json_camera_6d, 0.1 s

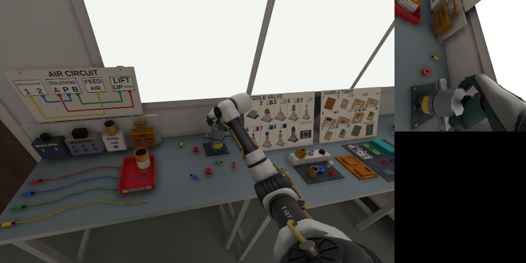R 103 -26 796, 21 53 82, -79 -39 46, 61, tips 15 7 125, 24 83 125, 6 83 125, -10 42 56, -22 42 51. Base. Head -33 35. Camera 624, 3 -78 -62
{"arm": {"position": [0.103, -0.026, 0.796], "rotation": [-0.569, 0.749, -0.339, -0.795, -0.394, 0.462], "gripper": 0.061, "thumb": [0.015, 0.007, 0.125], "index": [0.024, 0.083, 0.125], "middle": [0.006, 0.083, 0.125], "ring": [-0.010, 0.042, 0.056], "little": [-0.022, 0.042, 0.051]}, "base": [0.000, 0.000, 0.000], "head": [-0.574, 0.613]}

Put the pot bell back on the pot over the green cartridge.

{"arm": {"position": [0.103, -0.020, 0.800], "rotation": [-0.568, 0.750, -0.339, -0.795, -0.394, 0.461], "gripper": 0.046, "thumb": [0.016, 0.036, 0.121], "index": [0.023, 0.066, 0.123], "middle": [0.005, 0.069, 0.122], "ring": [-0.011, 0.042, 0.057], "little": [-0.021, 0.041, 0.052]}, "base": [0.000, 0.000, 0.000], "head": [-0.573, 0.612]}
